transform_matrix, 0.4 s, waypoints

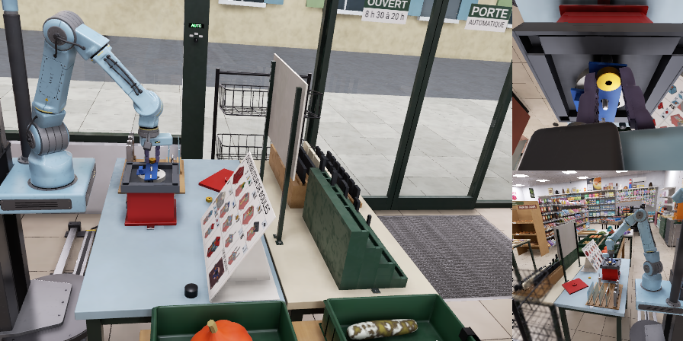R 406 -132 986, 0 0 -100, 98 19 0, 22. Base. Camera 433 -1578 1625, 22 88 -42, 98 -20 9
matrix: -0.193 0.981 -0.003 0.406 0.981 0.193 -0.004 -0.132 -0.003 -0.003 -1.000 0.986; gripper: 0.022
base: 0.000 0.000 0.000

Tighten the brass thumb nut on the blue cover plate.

matrix: 0.385 0.923 -0.003 0.405 0.923 -0.385 0.004 -0.125 0.002 -0.004 -1.000 0.986; gripper: 0.000
